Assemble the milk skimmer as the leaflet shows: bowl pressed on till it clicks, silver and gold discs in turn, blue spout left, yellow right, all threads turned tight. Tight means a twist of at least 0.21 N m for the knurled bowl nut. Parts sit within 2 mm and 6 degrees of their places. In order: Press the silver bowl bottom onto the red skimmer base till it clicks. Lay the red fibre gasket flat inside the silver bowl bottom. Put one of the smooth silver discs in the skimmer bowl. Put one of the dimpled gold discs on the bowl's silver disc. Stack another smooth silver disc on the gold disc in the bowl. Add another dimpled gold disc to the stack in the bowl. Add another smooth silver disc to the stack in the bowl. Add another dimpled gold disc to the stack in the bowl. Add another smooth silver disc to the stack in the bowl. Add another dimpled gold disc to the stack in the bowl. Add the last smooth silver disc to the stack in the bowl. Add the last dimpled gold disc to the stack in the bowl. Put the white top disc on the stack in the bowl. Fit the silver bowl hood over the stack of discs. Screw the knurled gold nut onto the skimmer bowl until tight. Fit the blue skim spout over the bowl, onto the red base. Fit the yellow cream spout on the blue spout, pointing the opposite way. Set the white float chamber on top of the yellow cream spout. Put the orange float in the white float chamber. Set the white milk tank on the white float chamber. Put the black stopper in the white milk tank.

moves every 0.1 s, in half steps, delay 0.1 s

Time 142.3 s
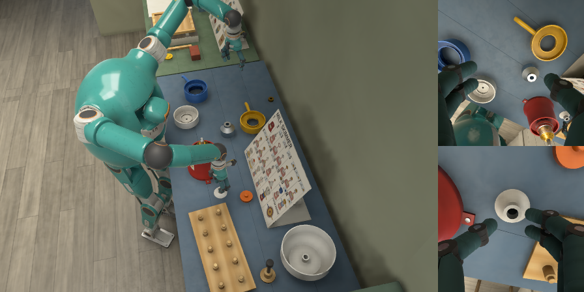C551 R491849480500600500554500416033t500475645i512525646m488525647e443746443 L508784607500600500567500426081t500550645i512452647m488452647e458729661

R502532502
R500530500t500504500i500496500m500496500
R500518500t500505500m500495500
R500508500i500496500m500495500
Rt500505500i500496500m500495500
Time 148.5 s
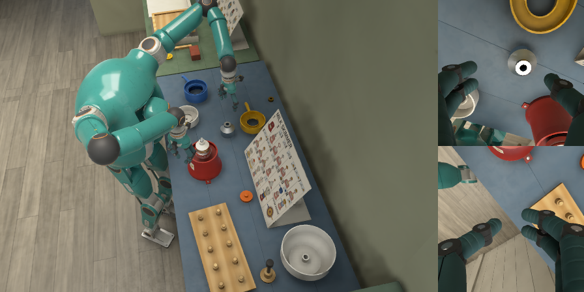C551 R455796476500600501595500467023t500480645i512520646m488520646e407714423 L501823577499600501552501415081t500550645i512452647m488451647e483733641

R454474392500452500500e390524458 L488578468498508500500
R456472394498452500500 L496552482498506500500
R456472394498450500500 L498528494
R458474392500450500500 L498512500
R456474392500452500500
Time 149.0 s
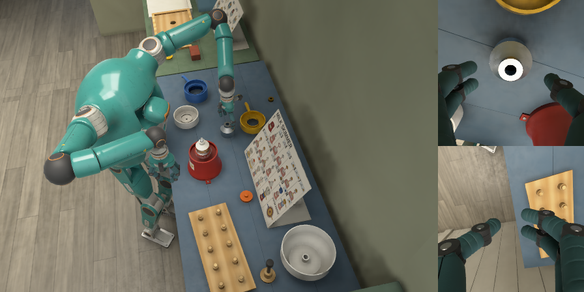C551 R443788447501600501599499512024t500479645i512520646m488520646e376721412 L500840569500600500546501411081t500550645i512452647m488451647e492741630

R456476392498452500500
R460480400498454500500
R466488410498460502500
R474504434498468502500
R484516458498476500500
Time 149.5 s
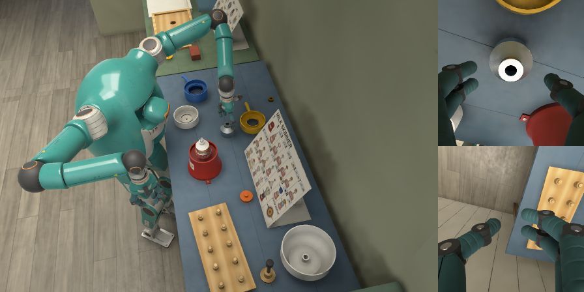C551 R432782421500600501588499548024t500479645i512520646m488520646e356728411 L500840569500600500546500411081t500550645i512452647m488451647e492741630

R492512480
R498504494500496500500
hold
hold
L500520500
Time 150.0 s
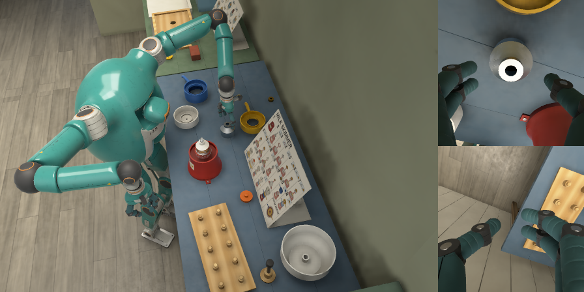C551 R428784413500600500579500561024t500479645i512520646m488520646e353729412 L500840569500600500546500411081t500550645i512452647m488451647e492741630

L500540500
L500550502
L500548502
L498542500
L498534500t500494500i500504500m500504500
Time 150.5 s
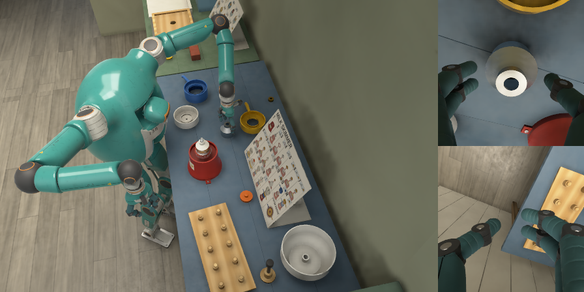C551 R429784413500600500580500561024t500479645i512520646m488520646e353729412 L500850569500600500546501411081t500550645i512452647m488451647e494747628

L500522498t500493500i500505500m500505500
Li500505500m500505500
Lt500498500i500505500m500505500
Lt500501500i500505500m500505500
L500500502i500505500m500505500
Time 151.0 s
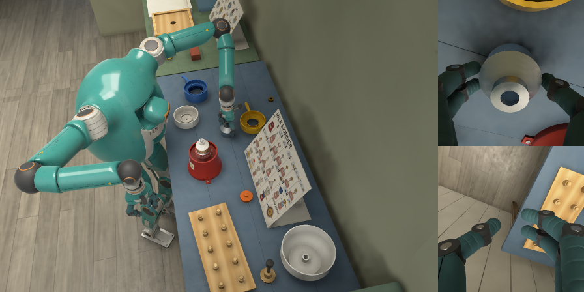C551 R429784413500600500580500561024t500479645i512520646m488520646e353729412 L500855569500600500546500411069t500544645i512458647m488457647e495750626

Li500505500m500505500
Li500499500m500501500
Lt500493500i500503500m500503500
L500496500t500485499i500508499m500508499
L500480500t500481497i500513498m500512498
L500458498i500513498m500513498e494470508
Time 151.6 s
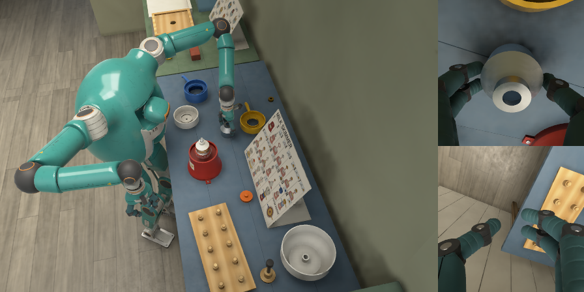C551 R429784413500600500580500561024t500479645i512520646m488520646e353729412 L500855569500600500546500411067t500544645i512460647m488460647e494750627

L500430496t500482497i500515498m500515498e488454514
L498406494e482446520
L492390482e480442516
L482386468500500500500e486444502
L472392446e496448480
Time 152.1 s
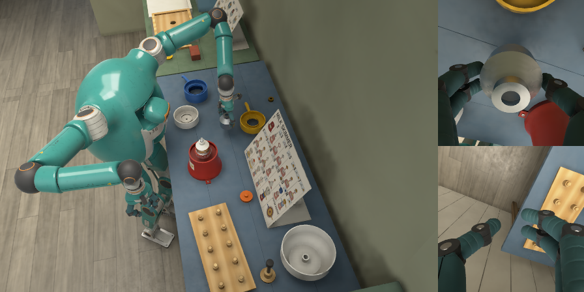C551 R429784413500600500580500561024t500479645i512520646m488520646e353729412 L499834567500600500546500411065t500542645i512461647m488460646e491738631

L462404430e508456456
L456410416e512456438
L452424412e514460424
L450430406e512460414
L448436404e508462406
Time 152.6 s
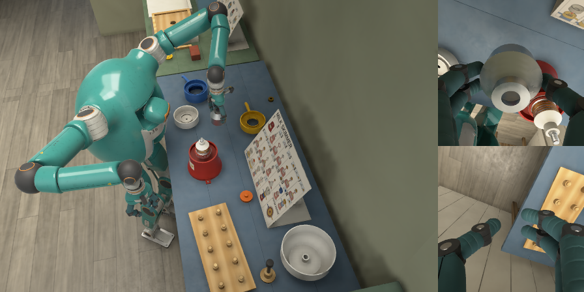C551 R429784413500600500580500561024t500479645i512520646m488520646e353729412 L488809548501600500546500411065t500542645i512461647m488460646e492725618

L446442400e502462400
L446450400
L452486412
L462524432
L480552462
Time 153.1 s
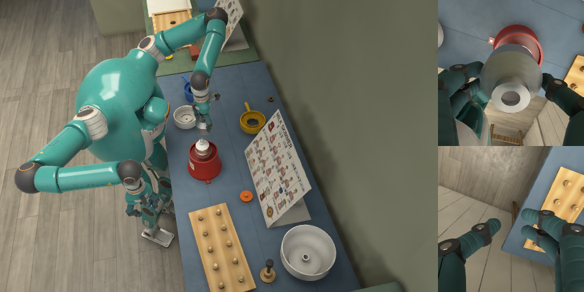C551 R428784413500600500580500561024t500479645i512520646m488520646e353729412 L474796523501600501546500411065t500542645i512461647m488460646e492717591

L494562486
L500560500
L500550502
L500530502
hold
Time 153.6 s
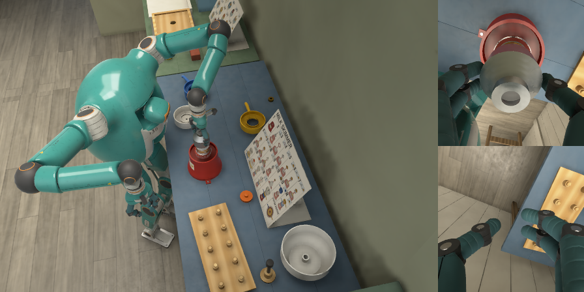C551 R429784413500600500580500561024t500479645i512520646m488520646e353729412 L472811518500600500546500411065t500542645i512461647m488460646e495725582

L500500500
hold
L500502500
L502512500
L504524498e502508492
L504530498
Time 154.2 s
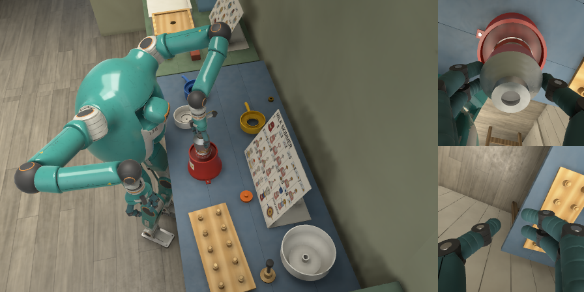C551 R429784413500600500580500561024t500479645i512520646m488520646e353729412 L472814518500600500546500411065t500542645i512461647m488460646e495726582

L502528500
L498518502
L498506500
hold
hold
L500500500
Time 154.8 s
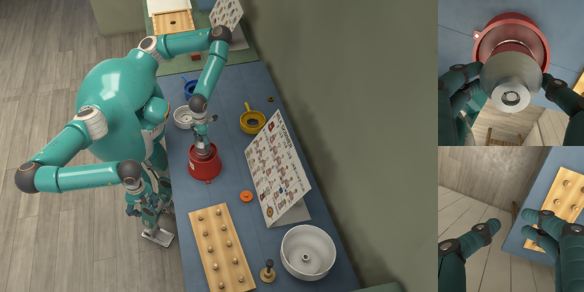C551 R429784413500600500580500561024t500479645i512520646m488520646e353729412 L472819518500600500546500411065t500542645i512461647m488460646e496729580

L502504500
L502508500
L500510500
L500510500
L500508500
L500508500
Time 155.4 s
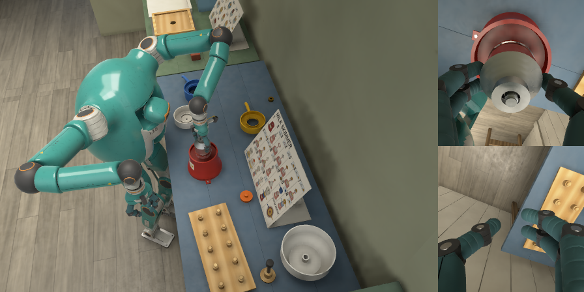C551 R429784413500600500580500561024t500479645i512520646m488520646e353729412 L472821518500600500546500411065t500542645i512461647m488460646e496730580

L500510500
L500508500
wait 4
Lt500487499i500511499m500511499
L500498500t500496500i500504500m500504500
Lt500501500i500499500m500499500
L500496500t500502500i500498500m500498500
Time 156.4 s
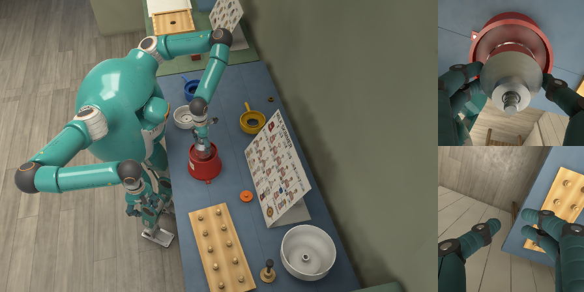C551 R429784413500600500580500561024t500479645i512520646m488520646e353729412 L472823518500600500546500411065t500543645i512460647m488460647e497731579

L500480502500496500500t500503500i500497500m500497500
L506460508500488500500t500504500i500496500m500496500
L524456530500474500500t500506500i500493500m500494500
L544464554500462500500t500495500i500505500m500505500
L562486578500454500500t500487500i500512500m500512500e498484592
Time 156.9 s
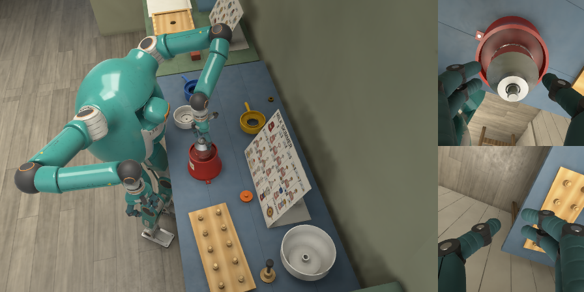C551 R428784413500600500580500561024t500479645i512520646m488520646e353729412 L474816520500600500555500416075t500548645i512456647m488455647e496727584

L572506592500452500500t500487500i500512500m500512500e496494602
L576518596500450500500t500488500i500512500m500512500e492506602
L576522596500448500500t500489500i500505500m500505500
L576524594502448500500t500495500i500505500m500505500
L576528594502450500500t500495500i500505500m500505500
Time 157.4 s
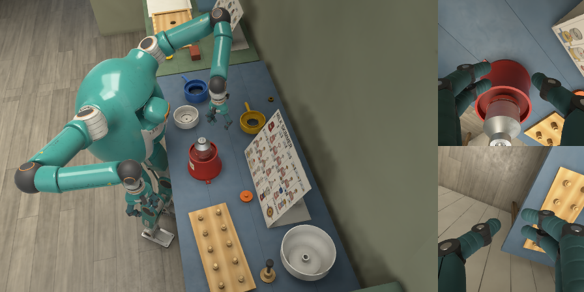C551 R429784413500600500580500561024t500479645i512520646m488520646e353729412 L493817544500600499586500449046t500532646i512469647m488469647e494727611

L576530594502450500500t500497499i500504499m500504499
L574530596500450500500t500498500i500503500m500503500e478514564
L574530596500450498500t500495499i500504499m500504499e478512554
L574528594502450498500t500501500i500500501m500500501e480516546
L574528592502448498500t500501500i500499500e484518536
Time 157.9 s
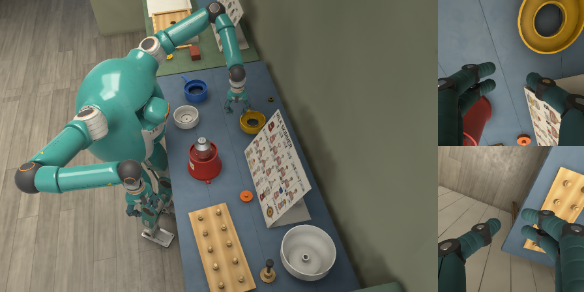C551 R429785413500600500580500561024t500479645i512520646m488520646e353729412 L513825569499600500600500494036t500527645i512474646m488474646e489732630

L574532592500448500500i500499500m500499500e488518528
L574534594500450500500t500500501
L574532594500450498500
L572532594502450498500
L572532592502450498500
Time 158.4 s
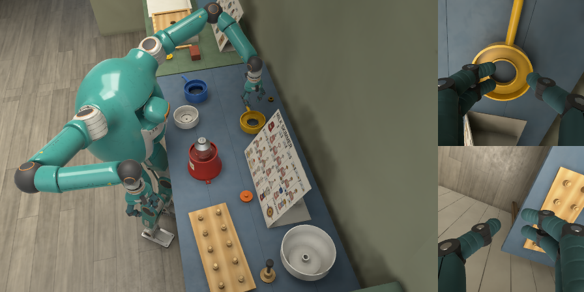C551 R429784413500600500580500561024t500479645i512520646m488520646e353729412 L534834595499600499591501542036t500527646i512474646m488474646e486738637

L572536592500450498500
L572538590500450500500
L566536584502454500500
L558536574502458498500
L542538554500466498500
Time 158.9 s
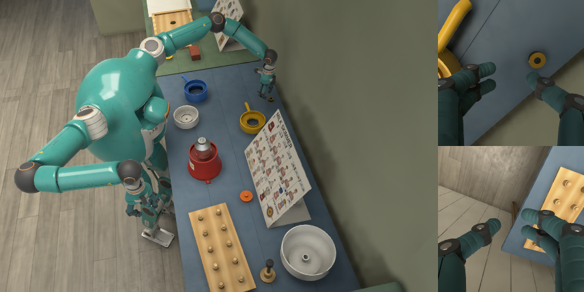C551 R429784413500600500580500561024t500479645i512520646m488520646e353729412 L551842617499600499566501575036t500527646i512474646m488474646e490749635

L526536532500476498500
L512522514502488498500
L504506502502496498500
hold
hold
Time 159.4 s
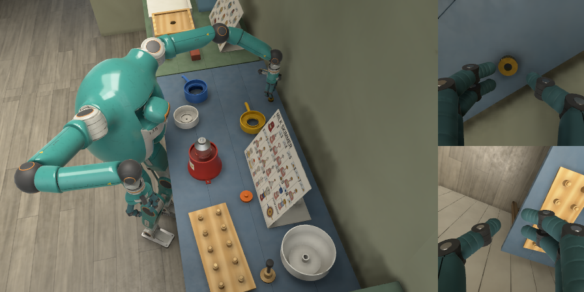C551 R429784413500600500580500561024t500479645i512520646m488520646e353729412 L560850627499600500547500588036t500527646i512474646m488474646e493759630

L500512500
L500526498
L498532496
L500530496
L500528500
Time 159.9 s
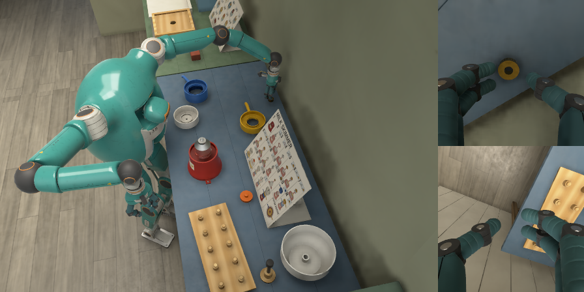C551 R429784413500600500580500561024t500479645i512520646m488520646e353729412 L559854626500600500547500588036t500527646i512474646m488474646e493762629

L500526500t500495499i500504500m500504500
L500516500t500494499i500505500
L500508500m500504500
L500502500t500495500i500505500m500504500
Lt500496500i500505500m500504500
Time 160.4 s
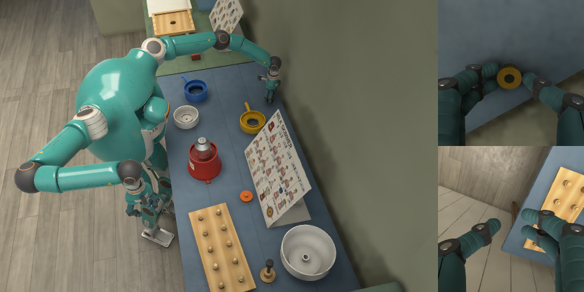C551 R429784413500600500580500561024t500479645i512520646m488520646e353729412 L560860626500600500547500588027t500522645i512478646m488477646e494766627

Lt500496500i500505500m500504500
Lt500501500i500505500m500499500
Lt500496499i500503499m500503499
Lt500491497i500506498m500507498
L500496500t500491497i500504498m500506498
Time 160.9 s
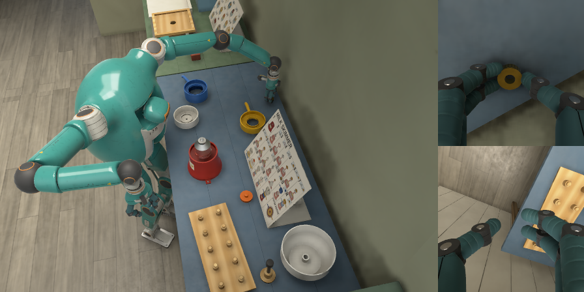C551 R429784413500600500580500561024t500479645i512520646m488520646e353729412 L559860626500600500547500588022t500520645i512482647m488480646e494766627

L496482496t500494498m500504499e502474508
L492464488t500493498i500505498m500505499
L476450468t500492497i500506498m500506498
L460442446500502500500
L442444426t500491497i500507498m500507498
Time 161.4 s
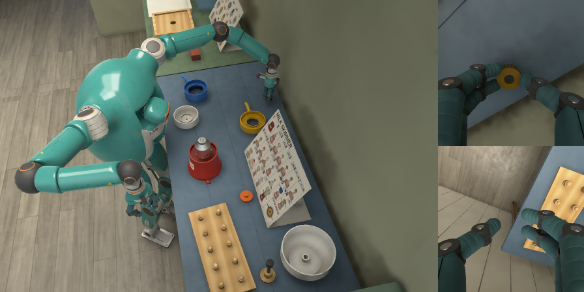C551 R429784413500600500580500561024t500479645i512520646m488520646e353729412 L556851621500600500547500588020t500519645i512482646m488480646e493757630

L432448414500504500500t500490496i500508497m500508498
L428450410t500488496i500509497m500509498
L426452408498502502500i500510496m500510497
L426452406498502502500i500510497e492454494
L426454408500504502500
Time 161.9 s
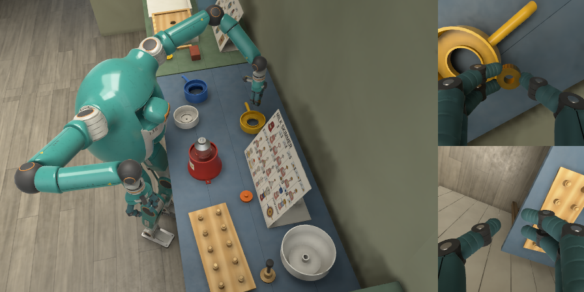C551 R429784413500600500580500561024t500479645i512520646m488520646e353729412 L539839600501600500549499587020t500518645i512482646m488480647e488739636

L428454406500504502500t500488495
L426454406
L428452406498502502500
L428454408498504502500
L426456406e512466452
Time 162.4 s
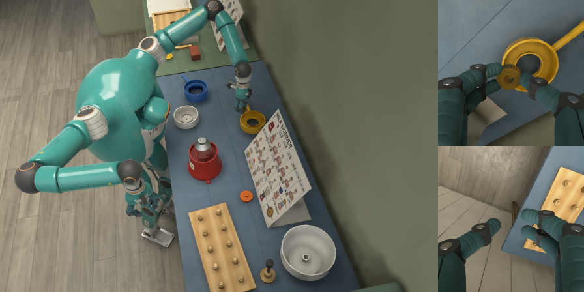C551 R429784413500600500580500561024t500479645i512520646m488520646e353729412 L517825573501600500552500586019t500518645i512482646m488481646e488729631

L426456406500502502500e512462442
L426456406500502502500e512466436
L426454406500504500500e510466430
L426458408e508470424
L426456406498502502500e502468420
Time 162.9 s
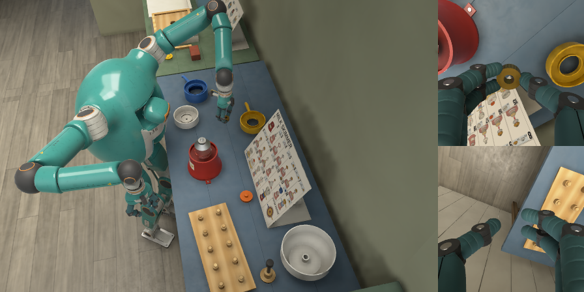C551 R429785413500600500580500561024t500479645i512520646m488520646e353729412 L496813548501600501554499584019t500518645i512482646m488481646e491720615

L424456404498504502500
L424464406
L430468412
L438480422498502500500
L458504446
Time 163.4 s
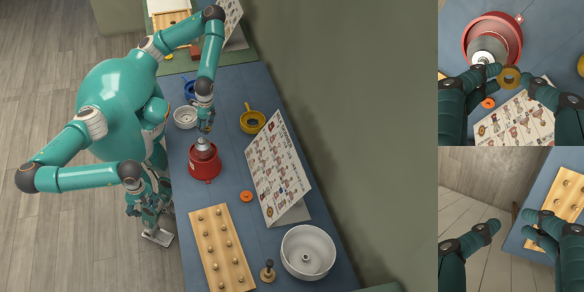C551 R429784413500600500580500561024t500479645i512520646m488520646e353729412 L477803524500600500556500583019t500518645i512482646m488481646e490712591

L478524472500502502500
L492522490
hold
hold
hold
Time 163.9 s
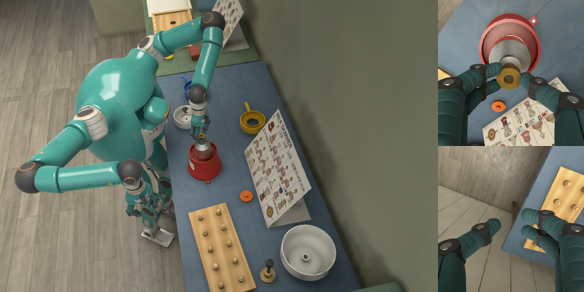C551 R429784413500600500580500561024t500479645i512520646m488520646e353729412 L472806518500600500557500582019t500518645i512482646m488481646e489713581

hold
L500504500
L500508500
L500510502
L500510502
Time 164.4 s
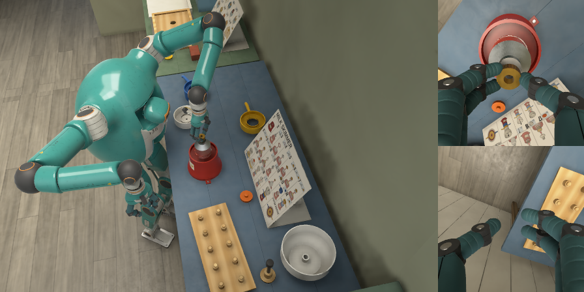C551 R429784413500600500580500561024t500479645i512520646m488520646e353729412 L472808518500600500557500582019t500518645i512482646m488481646e489714581

L500510500
L500510500
L500506500
hold
hold
